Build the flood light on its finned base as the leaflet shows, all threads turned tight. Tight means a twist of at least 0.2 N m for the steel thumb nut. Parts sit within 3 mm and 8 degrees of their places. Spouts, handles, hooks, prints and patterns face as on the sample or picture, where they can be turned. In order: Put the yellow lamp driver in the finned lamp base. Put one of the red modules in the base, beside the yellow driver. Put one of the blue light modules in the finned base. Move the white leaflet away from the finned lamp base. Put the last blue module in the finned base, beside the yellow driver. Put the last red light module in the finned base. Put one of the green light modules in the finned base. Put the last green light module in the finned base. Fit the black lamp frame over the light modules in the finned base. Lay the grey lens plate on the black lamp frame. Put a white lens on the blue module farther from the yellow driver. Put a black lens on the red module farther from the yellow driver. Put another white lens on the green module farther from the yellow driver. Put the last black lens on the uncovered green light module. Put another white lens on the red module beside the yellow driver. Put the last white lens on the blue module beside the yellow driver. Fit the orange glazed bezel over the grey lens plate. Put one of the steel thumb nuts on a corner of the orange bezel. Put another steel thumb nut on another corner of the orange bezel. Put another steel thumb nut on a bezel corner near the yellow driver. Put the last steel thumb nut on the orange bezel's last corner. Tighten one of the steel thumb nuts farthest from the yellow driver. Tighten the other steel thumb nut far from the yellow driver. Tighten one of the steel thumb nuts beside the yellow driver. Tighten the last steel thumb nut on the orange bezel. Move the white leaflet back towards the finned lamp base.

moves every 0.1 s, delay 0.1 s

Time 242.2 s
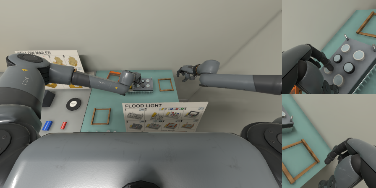C562 R574639358500600501459500591023t517520623i526573625m506544575r487540566e620542271 L490648352500600499475499403020t517478623i526428625m506456569r487459561e406558303 E500562

L454499520501462501500m500500503e497504497
L452508522501461502500m500500502r500500502e501506499
L453511523502461502500m500500502e504510500
L453512522502462501500m500500501r500500501e505512500
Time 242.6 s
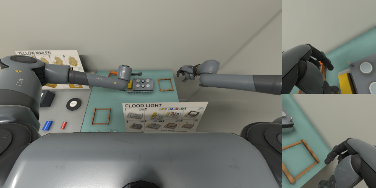C562 R574639358500600501459500591023t517520623i526573625m506544575r487540566e621542271 L472646360499600500531500405022t517480623i526427625m506456574r487460566e404559302 E500562

L453511522502462501500e508513501
L453511521502461501500e512513503
L455511520502463501500
L464509516502471501500
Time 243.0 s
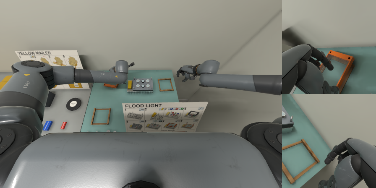C562 R574639358500600501459500591023t517520623i526573625m506544575r487540566e620542271 L451651370497600501578503438022t517480623i526427625m506456575r487460567e407565302 E500562

L475506511502480501500
L488503506501490501500
L497501501500497501500
hold
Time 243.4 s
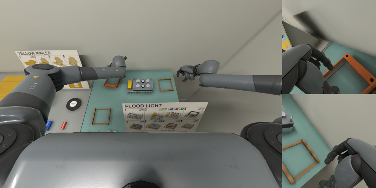C562 R574639358500600501459500591023t517520623i526573625m506544575r487540566e620542271 L439654375496600501594504466022t517480623i526427625m506456575r487460567e411569302 E500562

L500500500
hold
L500500500t499507501i501491500m500499505r500500501
Lt499525500i503472497m500487524r500499513
Lt499541493i505454488m500453539r499474541
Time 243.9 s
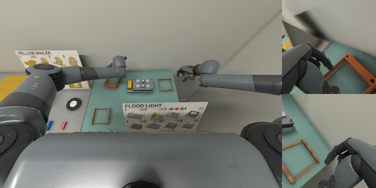C562 R574639358500600501459500591023t517520623i526573625m506544575r487540566e620542271 L439654375495600501594505466024t517481624i526425625m506456576r487460567e412569303 E500562

Lt501547484i505457485m500422529r495438546
Li503473487m500425509r493412522
Lt501519487i502485490m500453493
hold
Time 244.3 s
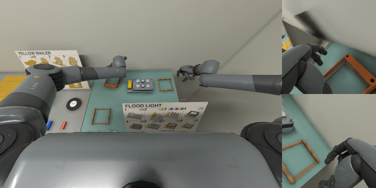C562 R574639358500600501459500591023t517520623i526573625m506544575r487540566e620542271 L439654375495600502594505466096t517525616i531377612m506387615r483406617e412569303 E500562

Lm500495497r499489493
hold
L500501500t500497502i500503503m500503503r500502502
L500510501t500495504i499509508m500509508r501509508
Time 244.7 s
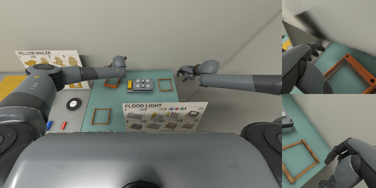C562 R574639358500600501459500591023t517520623i526573625m506544575r487540566e620542271 L439654375495600502594505466096t517536607i532370606m506369608r480370604e412569303 E500562

L499519503500501500500t500495504i499510508m500510508r501510509
L499523503t500496505i499506505m500505504r501505504
L500522502t500496505i500504503m500504503r500503503
L500518501t500496504i500501500m500501500e508506500
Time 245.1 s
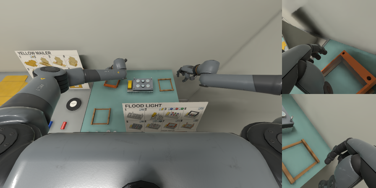C562 R574639358500600501459500591023t517520623i526573625m506544575r487540566e620542271 L439661376495600501594505465096t517531611i531379614m506378615r481379612e415572303 E500562

L500512500t499495502i500504502m500503501r500502501
L500506500t500501499i500501500m500501500
Lt500499501
Lt500493504i500503502m500502501
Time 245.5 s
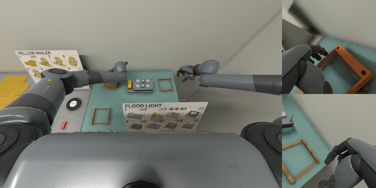C562 R574639358500600501459500591023t517520623i526573625m506544575r487540566e620542271 L439667376495600501594505465096t517527615i530382616m506380616r481380613e418575303 E500562

Lt499486507i500508503m500504501
Lt498502499i499504503m500505505r501505504
Lt499497501m500510504r501513505
Lt501488504i499505503m500512503r501513505
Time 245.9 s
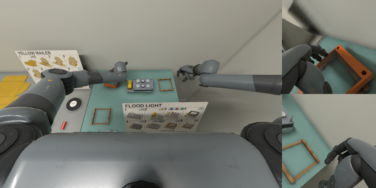C562 R574639358500600501459500591023t517520623i526573625m506544575r487540566e620542271 L439667376495600502594505465096t516519619i530387618m506384618r481381614e418575303 E500562

Lt502483505i499505503m500511503r501513504
Lt503478506i499505503m500507503r501513503
Lt503474507m500510503r501513502
Li500502501m500511501r501513502
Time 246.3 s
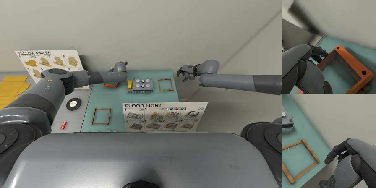C562 R574639358500600501459500591023t517520623i526573625m506544575r487540566e620542271 L439667376495600502594505465096t517514621i530386619m506391622r482395619e418575303 E500562

L500501500500500499500t500475506i500499500m500511501r501513502
Lt499474506i500496498m500510501
Li501494497
Li501491495
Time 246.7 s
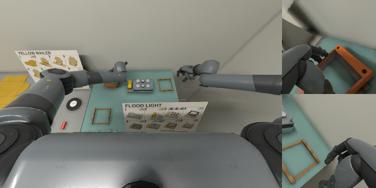C562 R574639358500600501459500591023t517520623i526573625m506544575r487540566e620542271 L439666377496600502593504465096t519516621i530384618m506391622r482395619e417575303 E500562

Lt498474506i501494497
hold
L499500500
L499494500
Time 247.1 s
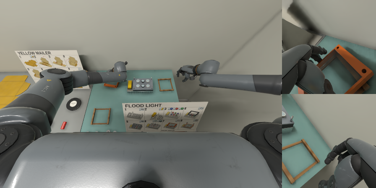C562 R574639358500600501459500591023t517520623i526573625m506544575r487540566e620542271 L439666376496600502593504465096t519515621i531376614m506390622r482394619e417575303 E500562

L501484500500502501500
L508467498500511500500
L515455494500520500500e472470498
L529459490500526500500
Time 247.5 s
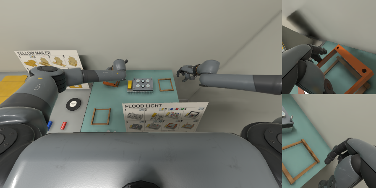C562 R574639358500600500459500591023t517520623i526573625m506544575r487540566e620541270 L441657375496600502589504454096t519514621i531376614m506390622r482394619e412571302 E500562

L542472486500528500500
L550484484499528500500
L552492484499528499500e503493504
L553496484500528499500e506495505
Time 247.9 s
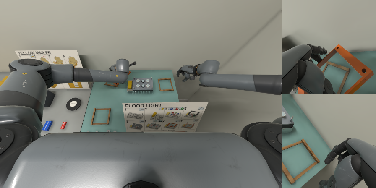C562 R574639358500600501459500591023t517520623i526573625m506544575r487540566e620541271 L460646370498600504562504422096t519514621i531376614m506390621r482394619e406562302 E500562

L553498483500528500500e510499506
L553497482500528500500e512499507
L553497482501528499500e514498508
L553497483501528499500
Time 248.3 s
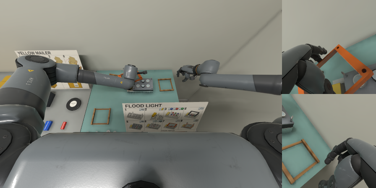C562 R574639358500600501459500591023t517520623i526573625m506544575r487540566e620542271 L483645362500600505524505403096t519514621i531376614m506390621r482394619e410561305 E500562

L551498484500527500500
L539498487500521500500
L527498491501515500500e510497505
L514498496
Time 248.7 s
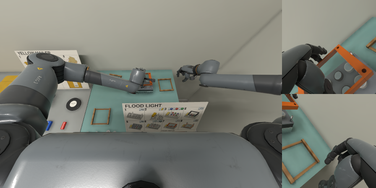C562 R573639358500600501459500591023t517520623i526573625m506544575r487540566e620542271 L503644356502600505488506401096t519514621i531376614m506390621r482394619e417562307 E500562

L503498499500502499500
hold
L499499500
L500500500
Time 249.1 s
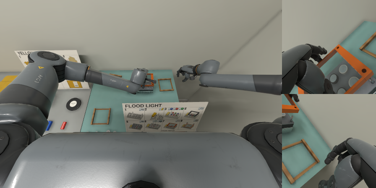C562 R574639358500600500459500591023t517520623i526573625m506544575r487540566e620541271 L505644355503600506483506402096t519514621i531376614m506390621r482394619e418561308 E500562

L500504500498500499500
L500507500497500499500
L500507500498500499500
L500506500
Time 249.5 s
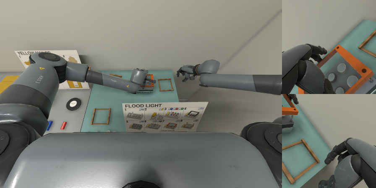C562 R574639358500600501459500591023t517520623i526573625m506544575r487540566e620541271 L505646355504600503484503401096t519514621i531376614m506390621r482394619e418561308 E500562

hold
L500500499
hold
hold
hold
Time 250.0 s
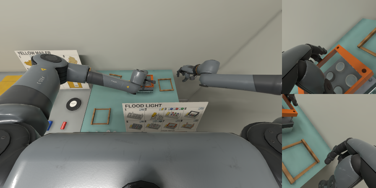C562 R574639358500600501459500591023t517520623i526573625m506544575r487540566e620541271 L505648355504600503484503401096t519514621i531376614m506390621r482394619e418563308 E500562

L499499500500501500500
hold
L500501499
L501503499
L500504499
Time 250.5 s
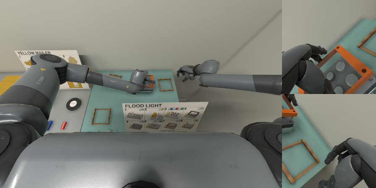C562 R574639358500600501459500591023t517520623i526573625m506544575r487540566e620541271 L505648355504600503483503402096t519514621i531376614m506390621r482394619e418563308 E500562

L500504500
L499504500
L499504500
L500504499
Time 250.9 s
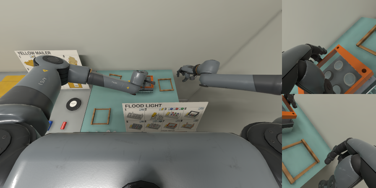C562 R574639358500600501459500591023t517520623i526573625m506544575r487540566e620541271 L505650355504600503483503402096t519514621i531376614m506390621r482394619e419564307 E500562

L500504499
L500504500
L500504500
L500504499
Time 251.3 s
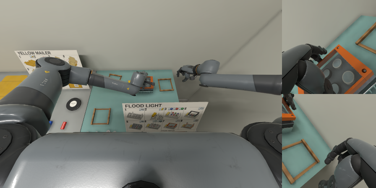C562 R574639358500600501459500591023t517520623i526573625m506544575r487540566e620541271 L505653355504600502483503402096t519514621i531376614m506390621r482394619e419566307 E500562

L500504499
L500504500
L500503500
Le501498501
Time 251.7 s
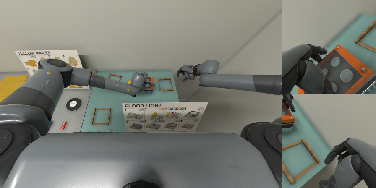C562 R574639358500600501459500591023t517520623i526573625m506544575r487540566e620541271 L505655355504600502483503402096t519514621i531376614m506390621r482394619e420567307 E500562

hold
L500499500
hold
hold
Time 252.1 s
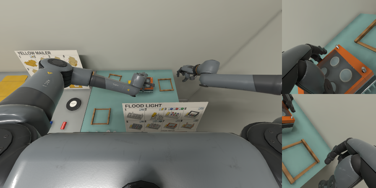C562 R574639358500600501459500591023t517520623i526573625m506544575r487540566e620542271 L505655355504600503483503402096t519514621i531376614m506390621r482394619e420567307 E500562

L500500499
L500501499
hold
hold
L500500500499500499500t498482505i500501501m500509502r501509502
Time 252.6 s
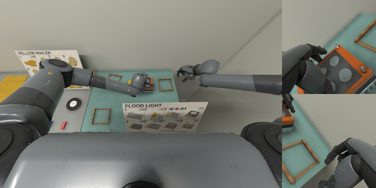C562 R574639358500600501459500591023t517520623i526573625m506544575r487540566e620542271 L505656355504600503483504402096t519514622i531376614m506390621r482394619e420567307 E500562

Lt499494502i500501500m500503501r500504501
Lt500501500i500499500m500499500r500499500
L500500500t500501499i500497498m500499499r500499500
Lt500502497i501495496m500498498r500498500
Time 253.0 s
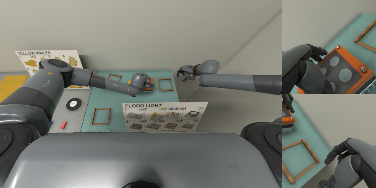C562 R574639358500600501459500591023t517520623i526573625m506544575r487540566e620542271 L505656355505600502483503402096t519515621i531377615m506388621r482392618e420567307 E500562

hold
Lt500500499
Lt500501501i500501500m500497498r500499501
Lt499506499i500501500m500494497r500496499
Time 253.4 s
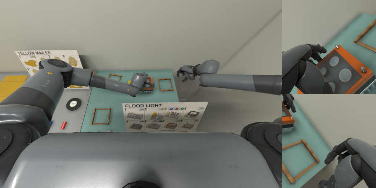C562 R574639358500600501459500591023t517520623i526573625m506544575r487540566e620542271 L505656355505600502483503402096t519516619i531374612m506387620r482391618e420567307 E500562

Lt498508497i500504501r499492496
Lt498507497i500504502r499491495
Lt498505497i500504502m500498499r499493495
Rt500498501i500503501m500500502 Li500503502m500499500
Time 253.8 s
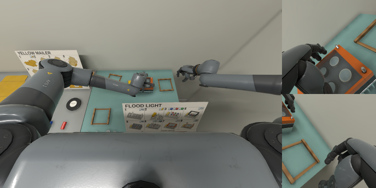C562 R574639358500600501459500591023t517520623i526573625m506544575r487540566e620542271 L505656355505600502483503402096t518524617i531378614m506381617r481382615e420567307 E500562

Rt500489502i501512502m500503517 Lt499502499r500499499
Rt500478501i502524501m500522540 Lt500502499
Rt500473498i503526498m500545544
Rt500477496m500554532
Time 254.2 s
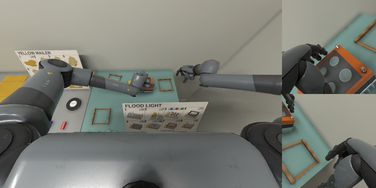C562 R574639358500600501459500591051t517505625i528591627m506552604r487540566e620542271 L505656355505600502483503402096t517526616i531380615m506380617r481380613e420567307 E500562

Rt500487497i501510497m500538513 Li500501500
Rm500522501
Rm500512499
hold
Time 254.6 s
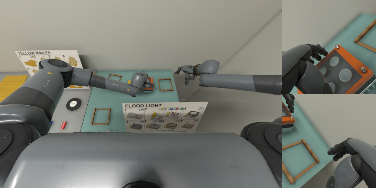C562 R574639358500600501459500591096t517488622i529605624m506601625r487540566e620542271 L505656355505600502483503402096t517525616i530381615m506380617r481380613e420567307 E500562

hold
hold
Rt500510502i500497501m500496500 L500490500
Rt500515502i499491501m500491500 L500480499
